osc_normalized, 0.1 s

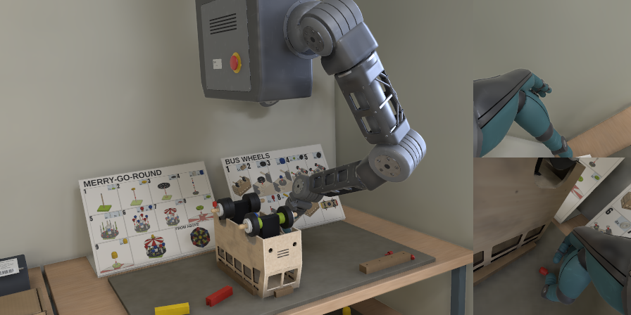R 105 127 31, -7 -3 -100, -39 92 0, 11, tips 17 29 106, 17 66 108, 6 43 74, -10 40 66. L 496 190 552, 0 0 -100, -100 0 0, 96, tips 15 12 123, 21 -106 124, 4 -106 125, -13 -107 122. Base. Camera -603 -1075 589, 43 88 -19, 89 -45 -6

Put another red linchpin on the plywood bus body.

[-0.014, -0.004, -0.036, -0.001, 0.001, -0.004, 0.78, 0.000, 0.000, 0.000, 0.000, 0.000, 0.000, 0.000, 0.000, 0.000, 0.000, 0.000, 0.000, 0.000, 0.000, 0.000, 0.000, 0.000, 0.000, -1.00, 0.000, 0.000, 0.000, 0.000, 0.000, 0.000, 0.000, 0.000, 0.000, 0.000, 0.000, 0.000, 0.000, 0.000, 0.000]
